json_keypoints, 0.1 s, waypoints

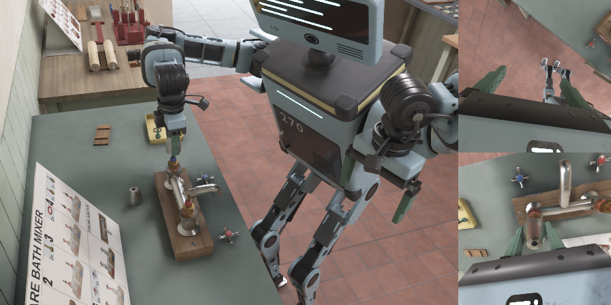R 458 -170 185, 0 0 -100, 29 96 0, 42. L 339 352 342, 0 0 -100, 0 -100 0, 110. Base. Camera 900 587 850, -51 -60 -62, -79 62 5
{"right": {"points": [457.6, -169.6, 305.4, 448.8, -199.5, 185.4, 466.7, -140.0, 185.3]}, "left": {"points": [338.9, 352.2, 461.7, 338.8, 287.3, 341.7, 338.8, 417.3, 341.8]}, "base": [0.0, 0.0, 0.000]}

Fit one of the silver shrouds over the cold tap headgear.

{"right": {"points": [458.5, -169.8, 269.1, 450.2, -196.7, 149.0, 466.4, -141.7, 149.3]}, "left": {"points": [338.6, 351.3, 462.2, 338.6, 286.5, 342.2, 338.6, 416.5, 342.3]}, "base": [0.1, 0.3, 0.000]}
